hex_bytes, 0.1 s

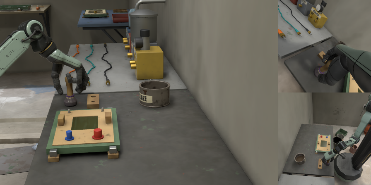R -264 455 1474, 0 100 0, 92 0 38, 48, tips 19 23 148, 31 89 150, 8 90 150, -13 48 79. Camera 517, 0 31 95, 100 2 0

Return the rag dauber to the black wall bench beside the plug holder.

800800794800800800951800800800800800800800800800800800800
